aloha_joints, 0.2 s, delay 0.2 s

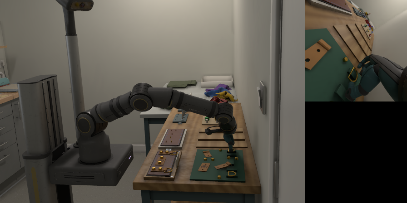R joints 18 58 32 58 12 58 -99, 620 90 16, 19 -1 -98, 3 100 0, 29, tips 13 11 91, 13 68 92, 5 37 62. Torso joints 525. Base. Camera 585 -1309 546, -19 96 -22, 98 19 -6
[0.307, 1.020, 0.555, 1.006, 0.211, 1.016, -1.736, 0.36, 0.013, 0.011, 0.091, 0.013, 0.068, 0.092, 0.005, 0.037, 0.062, 0.525, 0.000, 0.000, 0.000]

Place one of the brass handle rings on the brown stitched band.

[0.308, 1.027, 0.554, 1.007, 0.210, 1.010, -1.740, 0.33, 0.014, 0.014, 0.091, 0.014, 0.065, 0.092, 0.005, 0.037, 0.062, 0.525, 0.000, 0.000, 0.000]
